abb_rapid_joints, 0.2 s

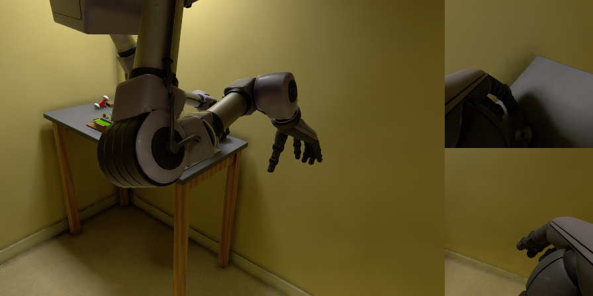R joints -36 30 139 9 -65 24, 307 -329 1006, 0 0 -100, 100 0 0, 96, tips 15 -12 123, 26 105 124, 5 106 125, -16 106 122, -40 102 103. L joints 19 -2 52 -1 -34 -2, 569 248 787, 0 0 -100, -100 4 0, 7, tips 15 -29 108, 22 -57 110, 5 -45 64, -12 -42 57, -28 -39 52. Torso joints 764. Base. Camera -270 -727 1348, 60 68 -43, 77 -63 8
T_ROB_R: MoveAbsJ [-35.7,29.6,139.2,9.4,-64.7,24.5], vmax, fine, tool0;
T_ROB_R: g_MoveTo 96.0;
T_ROB_R: Set_thumb [15.0,-12.0,123.1];
T_ROB_R: Set_index [25.9,105.4,124.4];
T_ROB_R: Set_middle [5.0,106.3,125.3];
T_ROB_R: Set_ring [-16.1,106.2,121.7];
T_ROB_R: Set_little [-39.7,102.0,103.2];
T_ROB_L: MoveAbsJ [19.1,-2.0,51.9,-1.2,-33.8,-1.6], vmax, fine, tool0;
T_ROB_L: g_MoveTo 7.1;
T_ROB_L: Set_thumb [15.4,-29.0,108.1];
T_ROB_L: Set_index [21.8,-57.5,109.7];
T_ROB_L: Set_middle [5.0,-44.9,64.4];
T_ROB_L: Set_ring [-11.7,-42.2,57.1];
T_ROB_L: Set_little [-27.5,-39.3,52.4];
Set_torso [763.7];
Set_base [0.0,0.0,0.0];

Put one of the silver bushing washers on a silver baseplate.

T_ROB_R: MoveAbsJ [-35.7,29.6,139.2,9.4,-64.6,24.5], vmax, fine, tool0;
T_ROB_L: MoveAbsJ [13.6,-1.1,65.2,-0.9,-41.5,-0.8], vmax, fine, tool0;
T_ROB_L: g_MoveTo 0.0;
T_ROB_L: Set_thumb [16.4,-34.2,106.2];
T_ROB_L: Set_index [21.8,-53.3,107.7];
T_ROB_L: Set_middle [5.0,-44.9,64.3];
T_ROB_L: Set_ring [-11.5,-41.4,57.5];
T_ROB_L: Set_little [-27.1,-38.5,53.0];
Set_base [-0.2,0.2,0.0];
